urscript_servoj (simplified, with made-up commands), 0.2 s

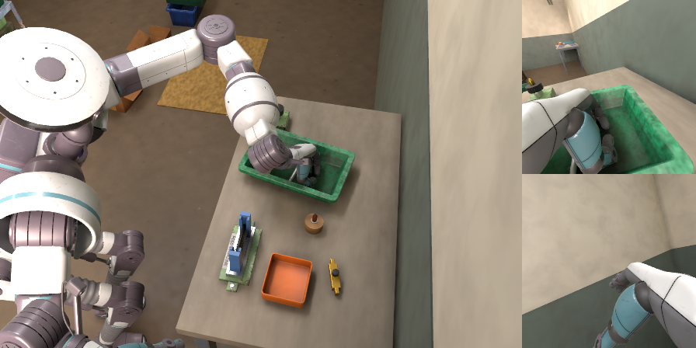R joints 22 53 83 144 56 -95 76, 404 -606 328, 85 5 -53, 27 -90 35, 119, tips 21 -14 152, 30 130 154, 6 130 155. L joints 130 27 -100 110 52 -100 152, 785 14 4, 37 -20 -91, -48 -88 0, 4, tips 24 -41 133, 27 -76 135, 9 -55 93. Torso joints 286. Base. Camera 488 -842 1122, 10 62 -78, 99 -15 0
right: servoj([0.3815, 0.9215, 1.4543, 2.5100, 0.9720, -1.6632, 1.3273])
right: rq_move(0)
right: set_thumb([0.021, -0.014, 0.152])
right: set_index([0.030, 0.130, 0.154])
right: set_middle([0.006, 0.130, 0.155])
left: servoj([2.2746, 0.4673, -1.7400, 1.9191, 0.8990, -1.7477, 2.6492])
left: rq_move(247)
left: set_thumb([0.024, -0.041, 0.133])
left: set_index([0.027, -0.076, 0.135])
left: set_middle([0.009, -0.055, 0.093])
set_torso([0.286])
set_base([0.000, 0.000, 0.0000])

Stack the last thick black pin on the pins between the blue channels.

left: servoj([2.2740, 0.4745, -1.7366, 1.9352, 0.9010, -1.7572, 2.6532])
left: set_index([0.026, -0.075, 0.135])
set_base([0.000, 0.000, 0.0001])
